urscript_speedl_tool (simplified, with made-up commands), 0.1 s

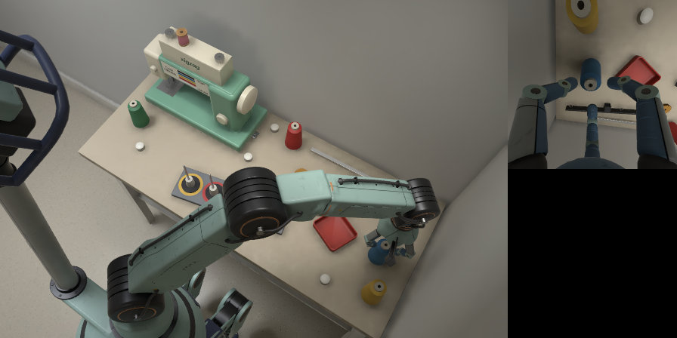R 302 1096 353, 0 100 -1, -62 0 78, 51, tips 0 -34 146, 29 17 147, -29 17 147. Base. Camera 1230, -3 89 46, 100 3 0

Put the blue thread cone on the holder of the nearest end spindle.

speedl(in_tool([-0.016, -0.014, 0.071, 0.00, 0.00, 0.00]), a=5)
rq_move(163)
set_thumb([0.000, 0.000, 0.000])
set_index([0.000, 0.000, 0.000])
set_middle([0.000, 0.000, 0.000])
set_base([0.000, 0.000, 0.00])
